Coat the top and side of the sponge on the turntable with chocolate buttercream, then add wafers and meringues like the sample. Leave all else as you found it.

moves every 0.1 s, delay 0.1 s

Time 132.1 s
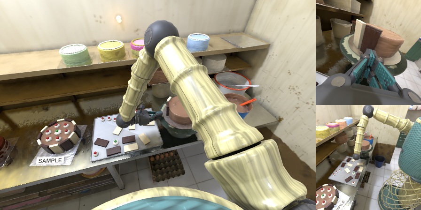C543 R501663397587526542544501410000e503540365

R494492499
R487482497499500502509
R478481493498502505500
R471489489496504508514
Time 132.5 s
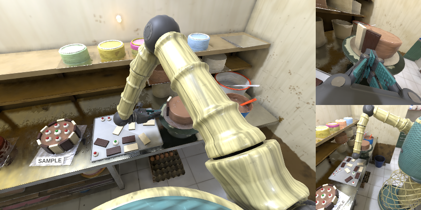C543 R498658395586529542544501410004e503536363

R464499487495506511500
R458508485494508514509
R456511484493508515500
R457511485494508516508
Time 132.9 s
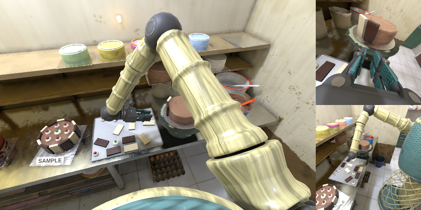C543 R481658389583547531535500406022e504534363

R457512485495509517500
R458513485495509517507
R459514486495508517500
R459515487496508517506
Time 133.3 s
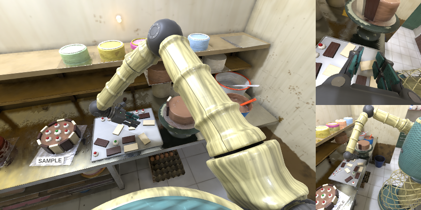C543 R462663382571568516523499403036e506539366

R459515487497509517500
R460515488498510517505
R460516489498510517500
R461517489499509517504
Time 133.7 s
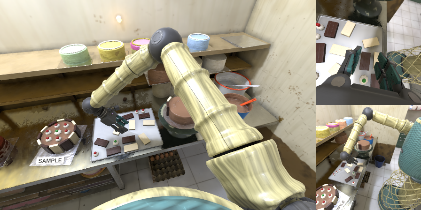C543 R444669377554584504510499400047e507546368

R462518490500509517500
R463518490500510517503
R464519491501510517500
R464521493502510517500
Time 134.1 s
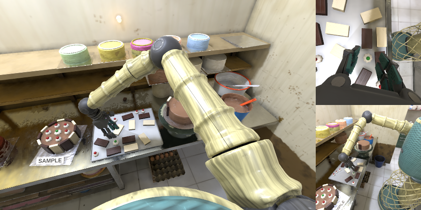C543 R427677373532595497495499400054e508553370

R466521494502510517500
R467521494503510516500
R472519496503509514500
R477517497503508512500
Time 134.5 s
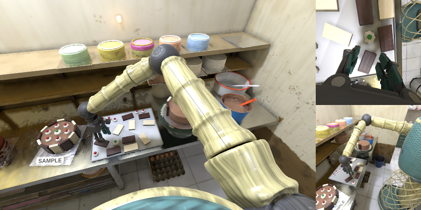C543 R413685370509600498481500402054e507560371

R485512498502506508500
R493507498501503504500
hold
R500501500501500501500
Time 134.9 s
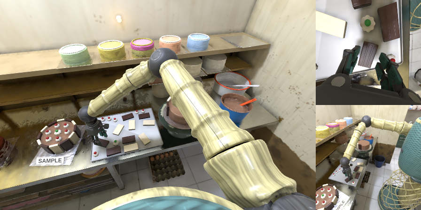C543 R407689370499600500474499403054e506563371

hold
hold
R500508499
R500515500
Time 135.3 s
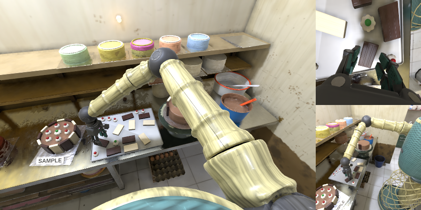C543 R407690370499600500474500403054e506563371

R500519500
R500518501
R501514500
R501509500
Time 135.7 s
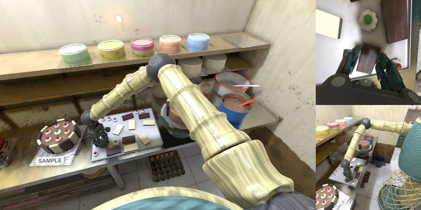C543 R407698370499600500474500403054e504568371

hold
R500501500500501500500
R500500500500501500488
hold
